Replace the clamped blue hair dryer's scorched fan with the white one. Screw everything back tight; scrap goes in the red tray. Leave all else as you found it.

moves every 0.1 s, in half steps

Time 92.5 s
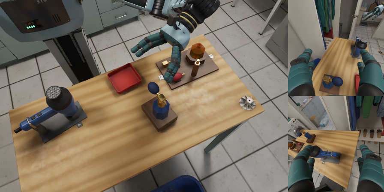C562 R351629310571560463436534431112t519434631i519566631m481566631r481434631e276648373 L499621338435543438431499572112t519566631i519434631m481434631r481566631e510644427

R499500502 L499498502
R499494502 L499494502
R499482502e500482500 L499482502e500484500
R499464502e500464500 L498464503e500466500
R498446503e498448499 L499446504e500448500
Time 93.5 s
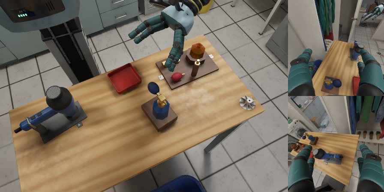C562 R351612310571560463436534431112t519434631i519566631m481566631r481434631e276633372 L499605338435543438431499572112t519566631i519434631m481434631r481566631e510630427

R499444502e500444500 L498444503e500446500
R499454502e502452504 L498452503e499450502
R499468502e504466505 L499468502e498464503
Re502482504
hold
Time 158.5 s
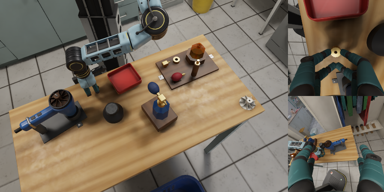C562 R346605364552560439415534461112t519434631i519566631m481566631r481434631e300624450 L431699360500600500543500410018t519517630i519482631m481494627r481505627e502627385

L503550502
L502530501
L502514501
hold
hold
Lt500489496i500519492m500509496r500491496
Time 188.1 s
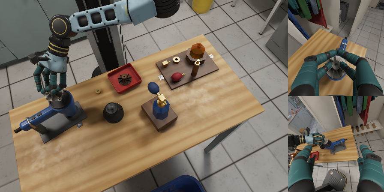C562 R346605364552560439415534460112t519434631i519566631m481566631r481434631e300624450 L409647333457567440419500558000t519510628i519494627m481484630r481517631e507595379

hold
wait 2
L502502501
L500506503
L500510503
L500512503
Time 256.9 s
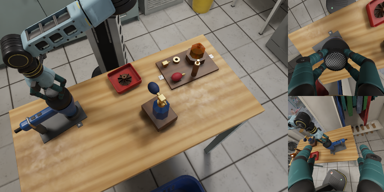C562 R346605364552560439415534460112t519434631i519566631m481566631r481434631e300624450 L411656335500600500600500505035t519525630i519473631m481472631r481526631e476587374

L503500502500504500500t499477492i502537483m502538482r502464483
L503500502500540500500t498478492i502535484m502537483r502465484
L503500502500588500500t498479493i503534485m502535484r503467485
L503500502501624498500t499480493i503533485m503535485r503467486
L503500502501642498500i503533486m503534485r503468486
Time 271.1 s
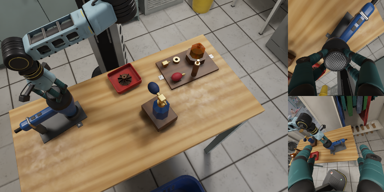C562 R346605363552560439415534461112t519434631i519566631m481566631r481434631e300625450 L410658334500600500406500533034t520524629i519474631m481473631r481526631e476594373

L504496505499542502500i501554459m501554459r501446459
L504496505499542502500i501554459m501554459r501446459
L504496505500544500500i501554459m501554459r501446459
L504496505500544500500i501554459m501554459r501446459
L504496505500544500500i501554459m501554459r501446459
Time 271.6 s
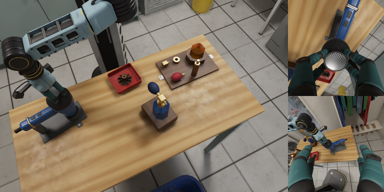C562 R346605363552560439415534461112t519434631i519566631m481566631r481434631e300625450 L410658335500600500420500560034t520524629i519474631m481473631r481526631e476593373

L504496505500544500500i502554459m502554459r501446459
L504496505500544500500i502554458m502554458r502446458
L504496505500544500500i502554458m502554458r502446458
L504496505500544500500i502554458m502554458r502446458
L504496505500544500500i502554458m502554458r502446458
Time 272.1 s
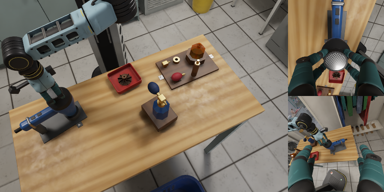C562 R346605363552560439415534461112t519434631i519566631m481566631r481434631e300625450 L410658335500600500442500582034t520524629i519474631m481473631r481526631e476594373

L504496505500546500500i502554458m502554458r502446458
L504496505499544502500i502554458m502554458r502446457
L504496505499538502500i502554458m502554458r502446457
L505496504500528500500i502554458m502554458r502446457
L505496504500522500500i502554458m502554458r502446457
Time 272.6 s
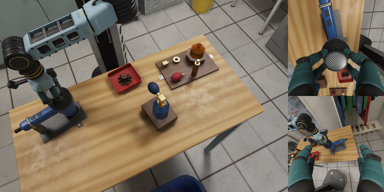C562 R346605363552560439415534460112t519434631i519566631m481566631r481434631e300625450 L410658335500600500463500593032t521523629i519474631m481473630r481526631e477594373

L502498504500494500500i502554458m502554459r502446458
Li502554458m502554459r502446457
Li502554458m502554459r502446458
Li502553459m502554459r502446458
Li502553459m502554459r502446458
Lt498482493i502533485m502534485r502467485
Lt500501500i500501500m500500501r500501500
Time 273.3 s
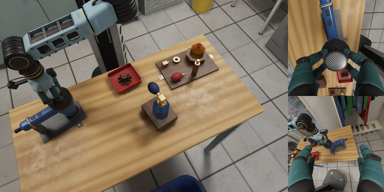C562 R346605363552560439415534461112t519434631i519566631m481566631r481434631e300625450 L410658335500600500461500592033t521523629i519474631m481473630r481526631e476594373

Lt500502500i500498500m500498500r500502500
Lt500504500i500496500m500496500r500504500
Lt499511501i500490500m500491500r500509500
Lt499525501i500478499m500479499r500522499
L503486502t498520501i500479499r500517500
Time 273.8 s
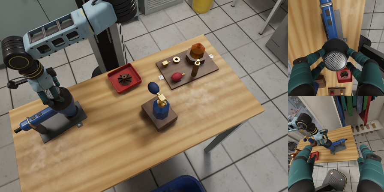C562 R346605364552560439415534460112t519434631i519566631m481566631r481434631e300625450 L410658335500600500460500592058t520537630i519462631m481461631r481538631e476594373

L503464502t498511501i500488500m500490500
L505438504494490505500t499504500i500495500m500496500r500505500
L509416509482474514500t499510500i500491500m500491500r500511500
L514404515470458525500i500492500
L518400523461444536500
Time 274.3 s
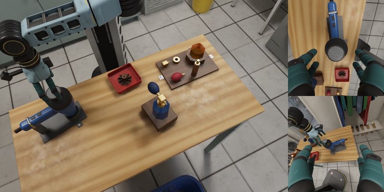C562 R346605363552559439415534460112t519434631i519566631m481566631r481434631e300625450 L411645335494599491449505586095t518556631i519445631m481445631r481555631e483588374

L520408527462442542500t500502500m500497500
L520424527468448541500
L514446522477462532500
L508470513488478521500
hold
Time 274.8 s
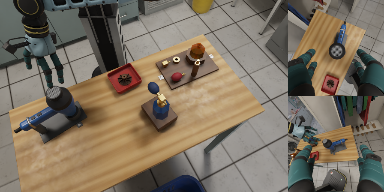C562 R346605364552559439415534460112t519434631i519566631m481566631r481434631e300625450 L413631339477591465423505563099t518558631i519442631m481442631r481558631e500581378

hold
hold
hold
hold
hold
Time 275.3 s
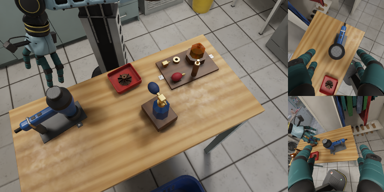C562 R346605364552560439415534460112t519434631i519566631m481566631r481434631e300625450 L413630339476590464422504562099t518558631i519442631m481442631r481558631e501581378

hold
L503500502
hold
hold
hold
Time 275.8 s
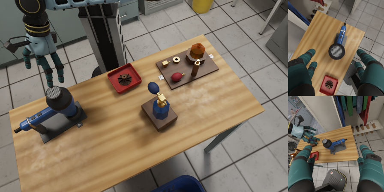C562 R346605364552560439415534460112t519434631i519566631m481566631r481434631e300625450 L413630339476590464422504562099t518558631i519442631m481442631r481558631e501581378

L503498502
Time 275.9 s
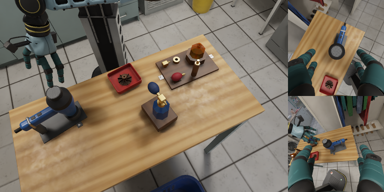C562 R346605364552560439415534460112t519434631i519566631m481566631r481434631e300625450 L413630339476590464422504562099t518558631i519442631m481442631r481558631e501581378

done
